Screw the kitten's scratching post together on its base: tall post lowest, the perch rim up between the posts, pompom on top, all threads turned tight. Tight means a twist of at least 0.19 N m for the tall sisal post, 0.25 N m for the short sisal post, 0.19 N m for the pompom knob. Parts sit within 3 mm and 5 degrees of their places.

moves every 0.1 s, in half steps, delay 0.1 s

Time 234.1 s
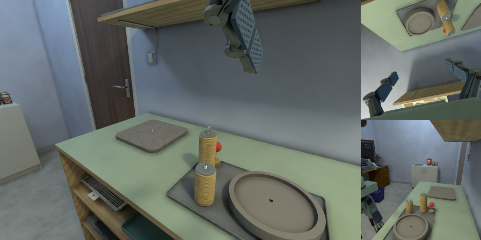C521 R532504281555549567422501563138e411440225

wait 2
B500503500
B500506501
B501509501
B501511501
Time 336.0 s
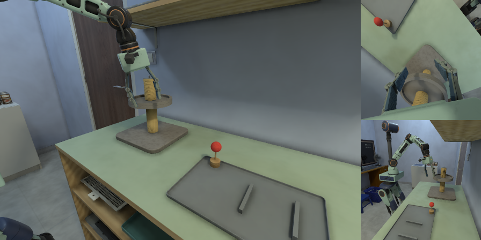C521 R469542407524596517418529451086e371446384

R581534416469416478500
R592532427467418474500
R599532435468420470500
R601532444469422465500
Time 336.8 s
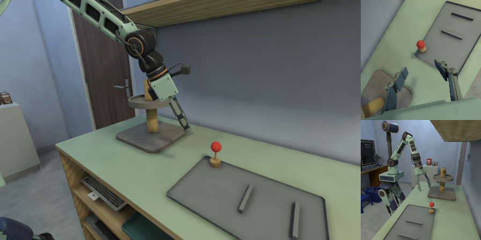C521 R509558379547587514520504402086e404450371

R541536496496490492500
R518518503
hold
hold
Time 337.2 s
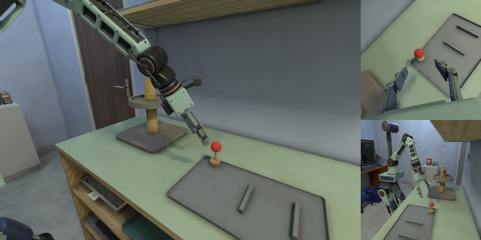C521 R516564378551585514528500404086e409454370

hold
R509518505
R519536508
R529552508
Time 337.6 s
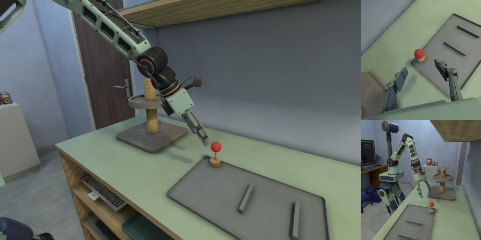C521 R517567378551585514528500404086e412456370

R535560510501500498485
R540568511
R540568511502500501475
R537562511
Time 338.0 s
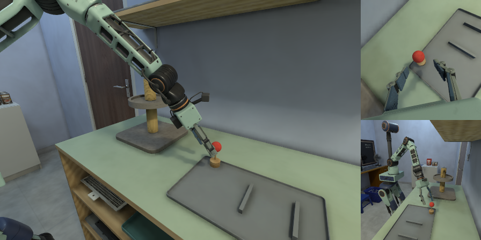C521 R525580381551585515528500404069e423467371

R531552512501500498495
R522538507
R516526505
R509512502
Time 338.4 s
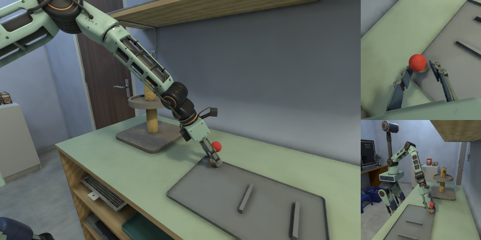C521 R531590383551585515528500404057e429475371

hold
hold
R500500500500500500460
R500500500500500500460
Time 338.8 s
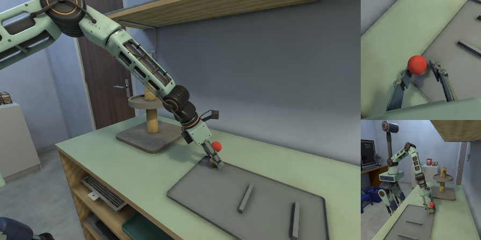C521 R532591383551585515528501404057e429476371

R500500500500500500460
R500500500500500500460
R500500500500500500460
hold
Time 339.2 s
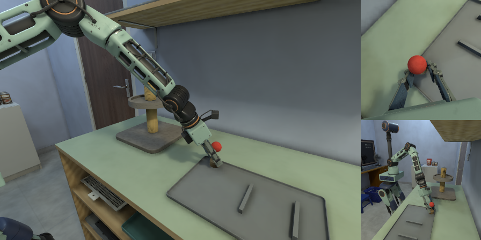C521 R532591383551585515527501404039e429476371

hold
hold
R499476502
R496448505e474476518
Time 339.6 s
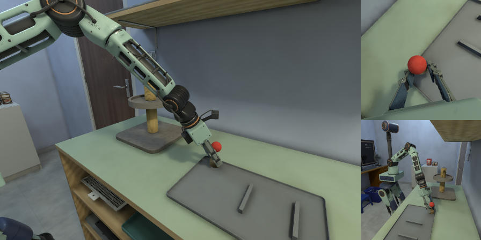C521 R532590383551585515528500404038e428475371

R487420513500496500500e458460521
R479404524500490500500
R467396533500482500500
R457396543499474502500
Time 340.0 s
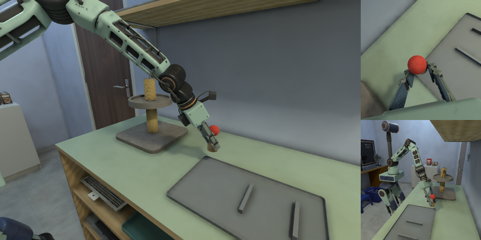C521 R527570388550584519535501406038e418464373

R448402554499468502500
R443406560500464500500
R441408563500462500500
R438410563500462503500
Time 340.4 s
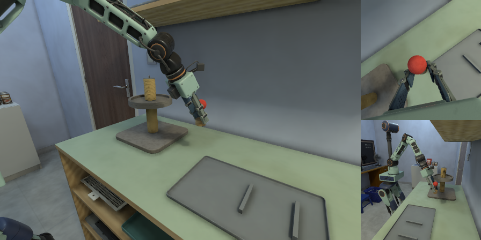C521 R515549399544584531557500418038e407451368

R439412566500462503500e454464484
R440412565500462500500e458470485
R439410566500460500500e462472483
R438412563502462501500e468478485
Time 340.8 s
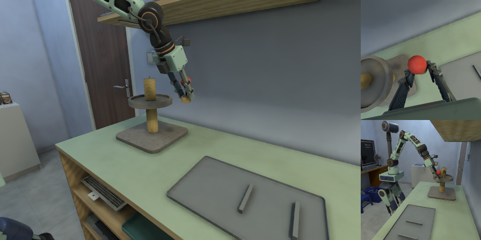C521 R502530413534584541578500437038e397444365

R436416567502462501500
R433420570500462500500
R430428574500464500500
R428436576502466501500
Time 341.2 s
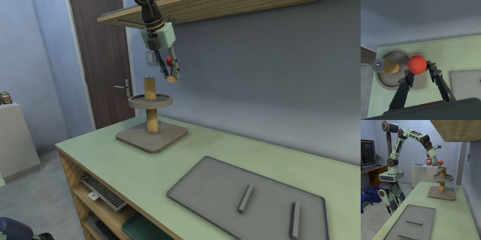C521 R487513428522585549592500460038e391440363

R427452575502474501500
R432470569500484500500
R447488555500492500500
R465498539502496501500
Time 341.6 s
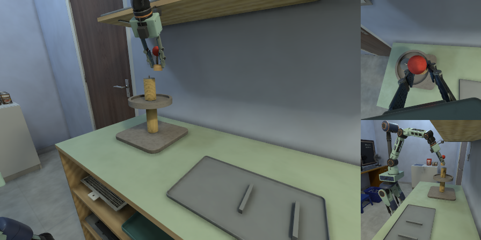C521 R473505442515585551596499473038e387439363

R484502518
R494500505
hold
hold
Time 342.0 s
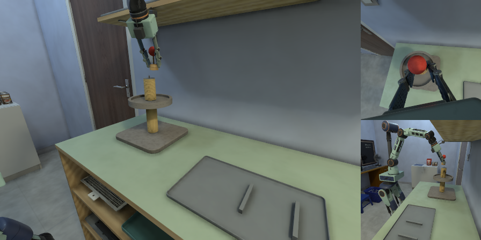C521 R470506444514584552596500474038e386439364

R494500508
R484500518497500500500
R475502529
R471504534
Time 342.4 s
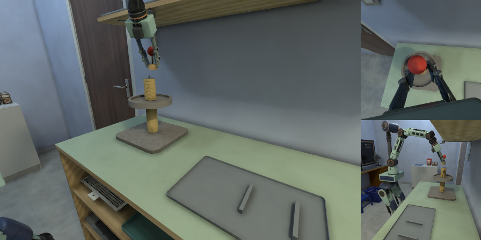C521 R467506448514585551596500474038e385439365

R472512529499500502500
R478518521
R487520513
R496518505
